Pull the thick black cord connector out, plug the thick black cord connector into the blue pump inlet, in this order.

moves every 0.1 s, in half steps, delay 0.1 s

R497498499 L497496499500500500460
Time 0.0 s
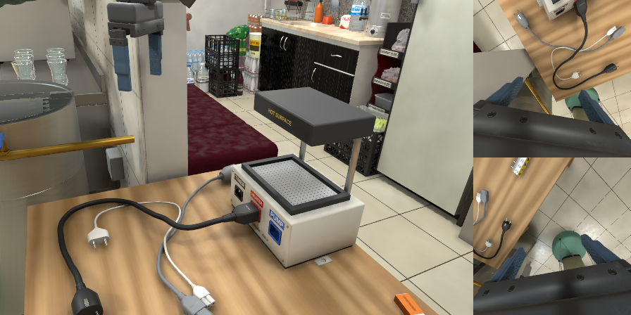C526 R432536288500600500478500402110e395497168 L457539414500600500478500403110e348506475

L505496487501496497460
L516498468501490493460
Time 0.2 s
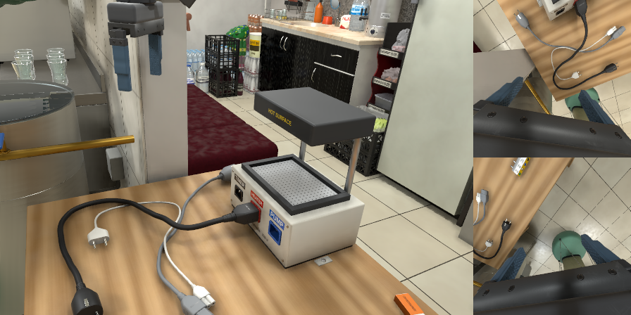C526 R432536288500600500478500402110e395497168 L458539414500600500478500402102e348506475

L533502444502482486465
L550506425503476479500
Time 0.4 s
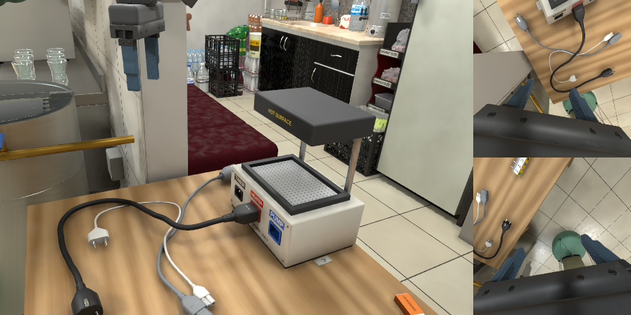C526 R432536288500600500478500402110e395497168 L460539410504600501483501401060e350505474

L557510417502472477500
R496496497 L561518419502470477500e568448460
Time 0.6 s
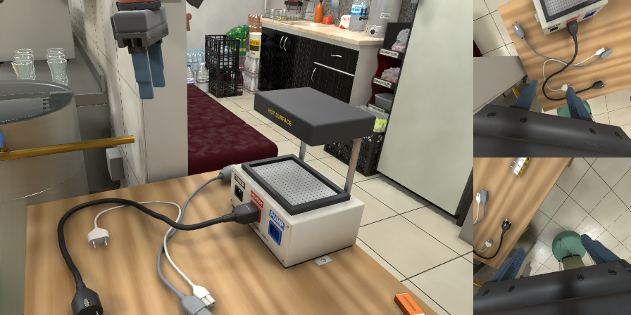C526 R433536288500600500478500402110e395497168 L467541401511599503493504400056e355501472

L566528426503470474500
L567538436503472474500
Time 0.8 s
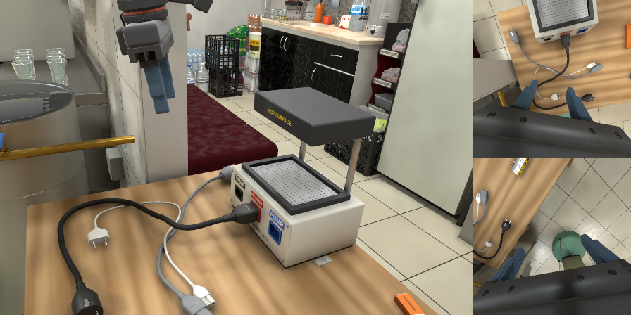C526 R432536288500600500478500402110e395497168 L474543393519598506505505400056e361496468

L568554452501472475500
L567566468501470475500e564484458
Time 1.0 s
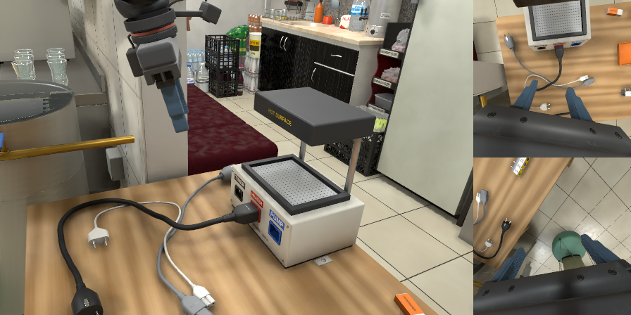C526 R432536288500600500478500402110e396497169 L481548387527596509516505401056e367492464

L562574485504470476500e560492460
L554572501504472476500e550502467
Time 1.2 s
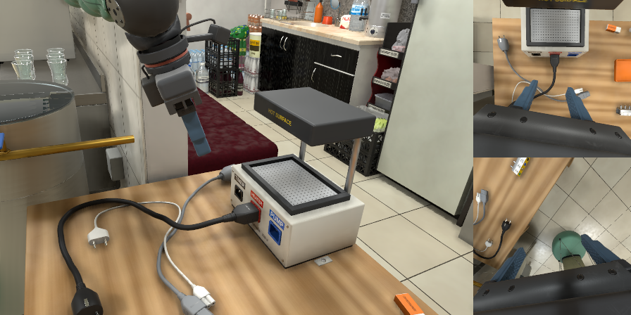C526 R432536288500600500478500402110e396497169 L489556384534593514527504404056e373490460

L543566510501476479500e541518475
L531552514501482484500e531530485
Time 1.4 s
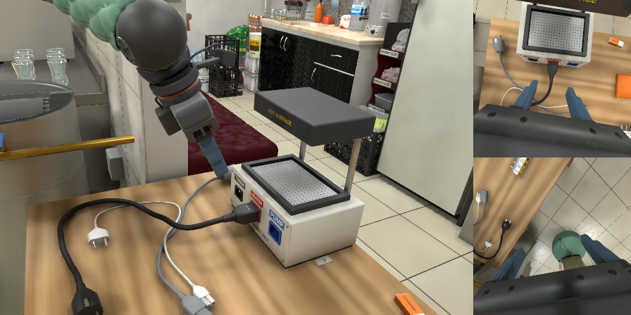C526 R432536288500600500478500402110e396497169 L494565384540590519537503407056e378490457

L519532511501488488500e522534491
L510520506501492493500e520526490
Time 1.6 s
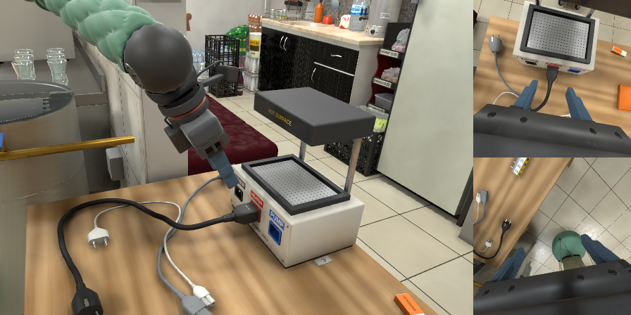C526 R432536288500600500478500402110e395497169 L498570386543588521543501410056e380493456

L504506503e514518493
L500500500501500497500e511514495
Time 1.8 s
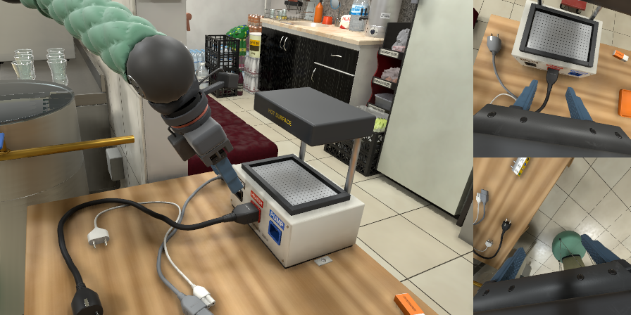C526 R432536288500600500478500402110e395497169 L499572386544587522545500411056e381496456

Le509510496
R497498499
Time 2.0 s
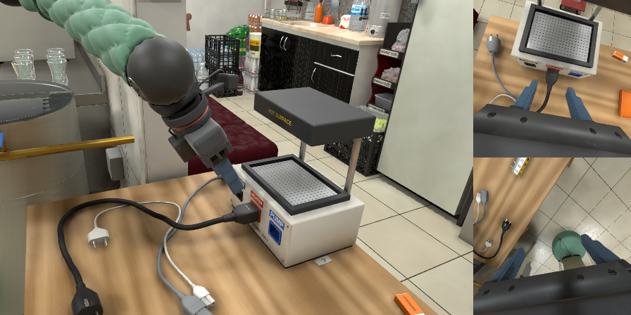C526 R432536288500600500478500402110e395497168 L499572386545587522545500411056e381498456

hold
hold
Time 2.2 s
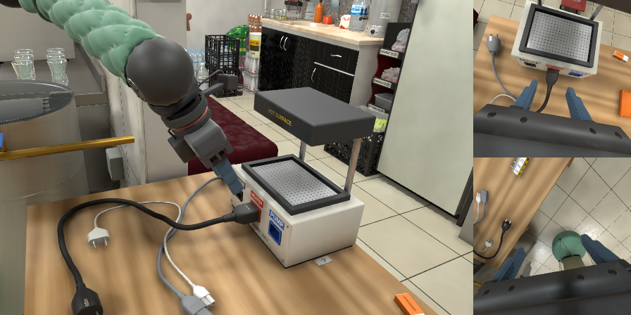C526 R432536288500600500478500402110e395497169 L499572386545587522545500411056e381498457

L497496499
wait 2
L495492498
hold
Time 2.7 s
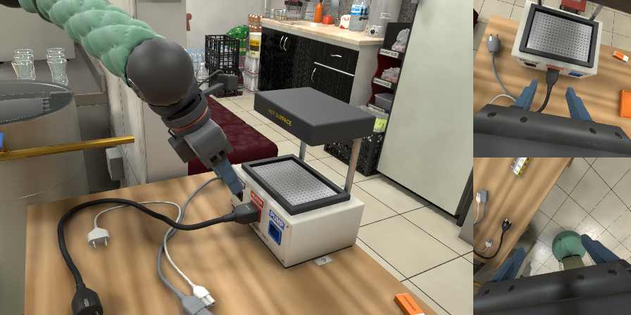C526 R432536288500600500478500402110e396497169 L499572387545587522545500411056e381498457

hold
hold
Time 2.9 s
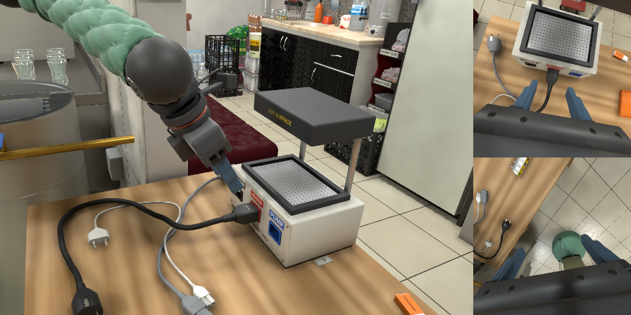C526 R432536288500600500478500402110e396497169 L499572387545587522545500411056e381498457

L502510499
L505528502
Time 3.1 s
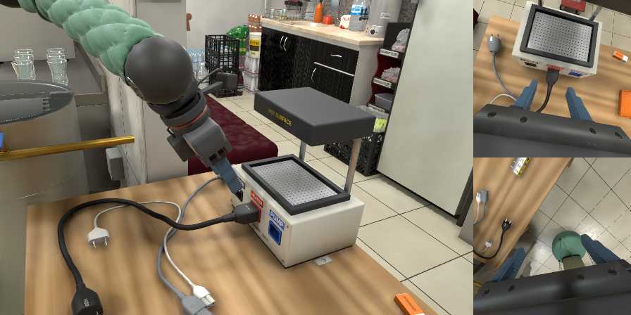C526 R432536288500600500478500402110e396497169 L499572387545587522545500411056e381498457

L512546507
L518558509
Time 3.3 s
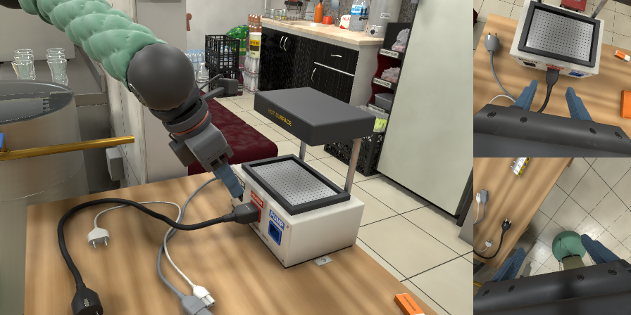C526 R432536288500600500478500402110e396497169 L499575387545587522545500410056e382499456

L521562507e536510474
L521556507
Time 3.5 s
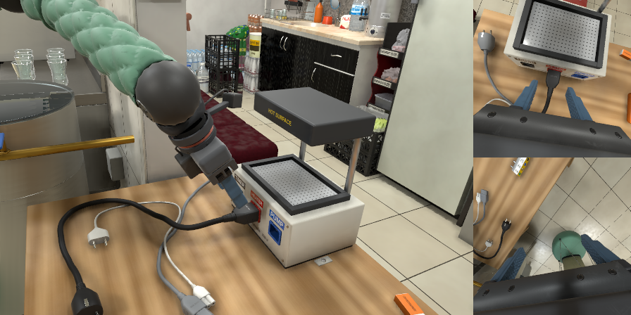C526 R432536288500600500478500402110e396497169 L502582388545587522545500411056e383501455

L517538507
L511528508
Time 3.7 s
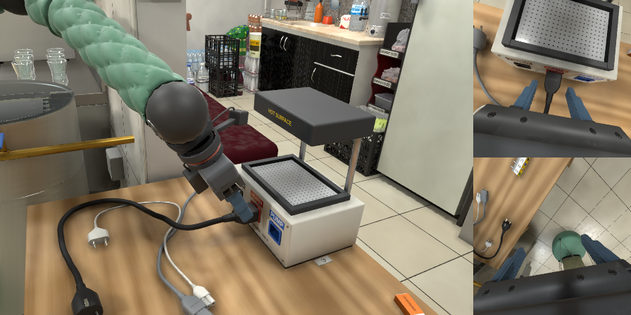C526 R433536288500600500478500402110e396497169 L504588389545587522545500411056e386502453

L506516504
L503504501
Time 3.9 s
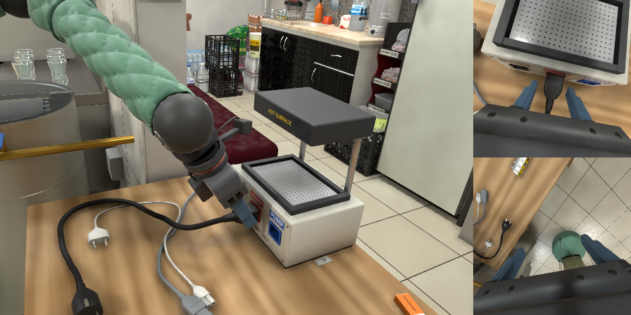C526 R432536288500600500478500402110e396497169 L506592390545587522545500411056e387503453

hold
hold
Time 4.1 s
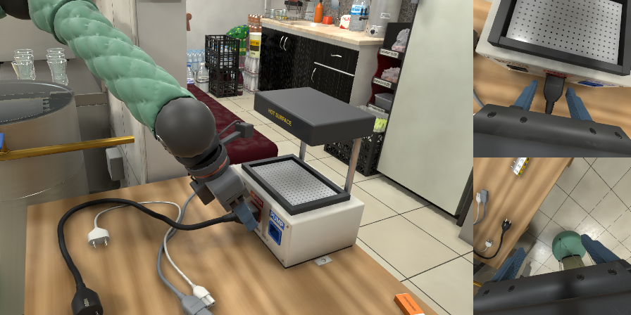C526 R432536288500600500478500402110e395497169 L507593390545587522545500411056e387503452

L497498499500500500460
L497498499500498500460
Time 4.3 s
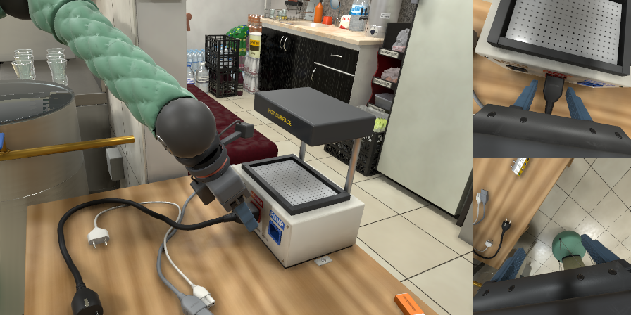C526 R432536288500600500478500402110e395497169 L507593390545587522545500410056e387503452

L497496499502498499460
L497494499502500499460
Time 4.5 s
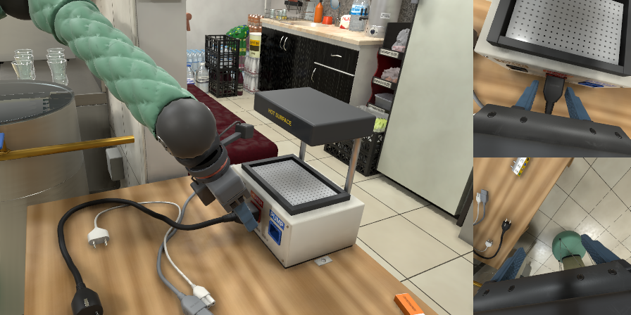C526 R432536288500600500478500402110e395497169 L507593390545587523545500411041e388503452

L497496499500500500467
hold
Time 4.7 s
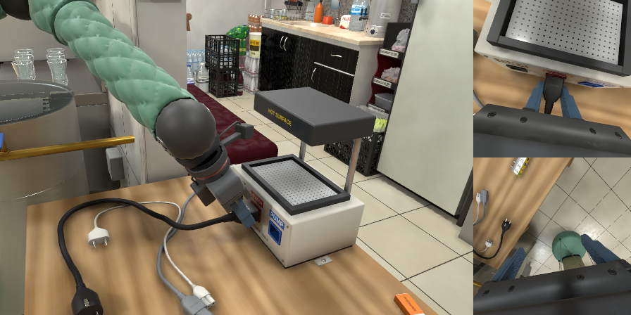C526 R432536288500600500478500402110e395497169 L507593390545586523545500411032e388503452

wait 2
L492496497
L488496495
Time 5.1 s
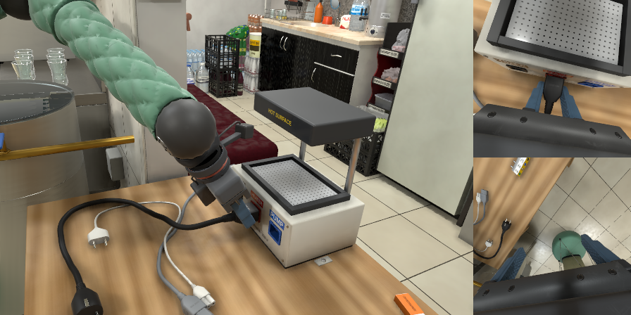C526 R432536288500600500478500402110e396497169 L507593390545586523545500411032e388503452

L482496491
L476494487
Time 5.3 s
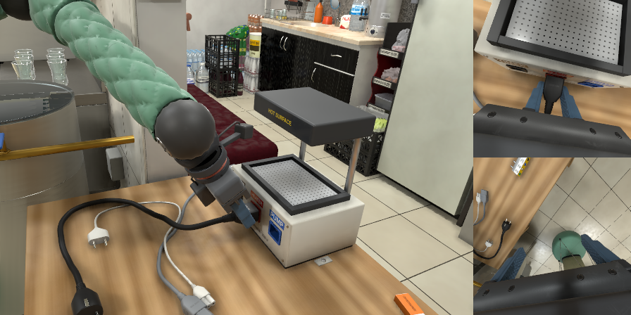C526 R433536288500600500478500402110e396497169 L507594390545586523545500411032e387503452

L470494484
L464494482
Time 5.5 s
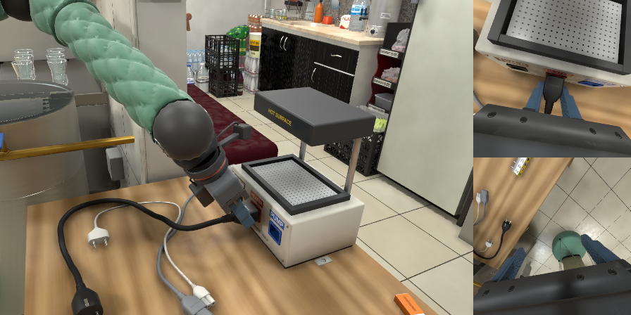C526 R433536288500600500478500402110e395497168 L506594390546586523545500411032e387504453

L462494481
L473494486
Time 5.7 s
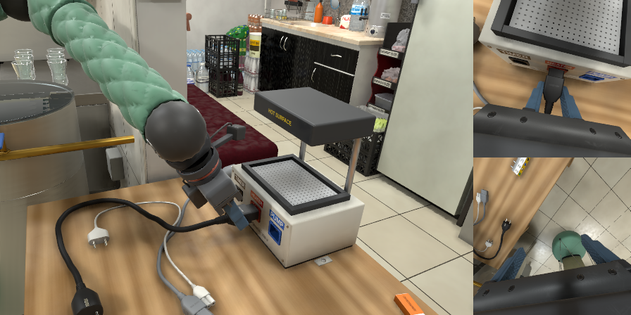C526 R432536288500600500478500402110e395497168 L503593388545586523545500411032e386504453

L486498494
L494502496
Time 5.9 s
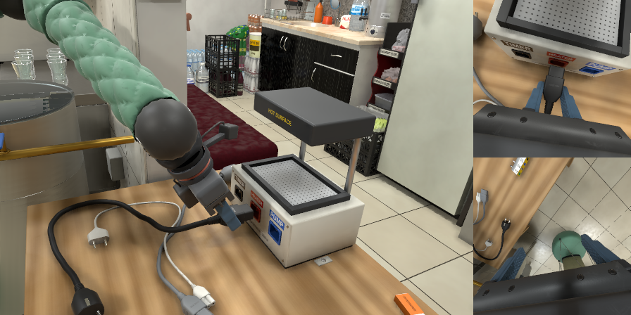C526 R432536288500600500478500402110e395497168 L500593387545586523545500411032e385504454

hold
L497494499
